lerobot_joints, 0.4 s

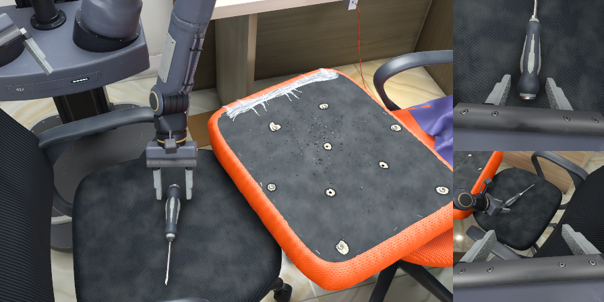R joints -84 10 -52 141 120 -4 50, 349 -22 871, 53 41 -74, 61 -79 0, 110. L joints 17 59 -3 120 -4 -31 147, 451 226 570, 50 -12 -86, -23 -97 0, 58. Torso joints 374. Camera 1095 192 1470, -63 16 -76, 24 97 0
{"right_j1.pos": -84.1, "right_j2.pos": 9.8, "right_j3.pos": -52.0, "right_j4.pos": 140.6, "right_j5.pos": 119.7, "right_j6.pos": -4.0, "right_j7.pos": 50.1, "right_grip.pos": 100, "left_j1.pos": 17.3, "left_j2.pos": 58.7, "left_j3.pos": -3.5, "left_j4.pos": 119.7, "left_j5.pos": -3.9, "left_j6.pos": -30.6, "left_j7.pos": 146.8, "left_grip.pos": 53, "t1.pos": 374.1}

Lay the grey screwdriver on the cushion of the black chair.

{"right_j1.pos": -84.1, "right_j2.pos": 9.8, "right_j3.pos": -52.0, "right_j4.pos": 140.6, "right_j5.pos": 119.6, "right_j6.pos": -4.0, "right_j7.pos": 50.2, "right_grip.pos": 100, "left_j1.pos": 15.5, "left_j2.pos": 52.4, "left_j3.pos": -3.3, "left_j4.pos": 123.3, "left_j5.pos": -1.9, "left_j6.pos": -27.8, "left_j7.pos": 146.2, "left_grip.pos": 53, "t1.pos": 374.2}
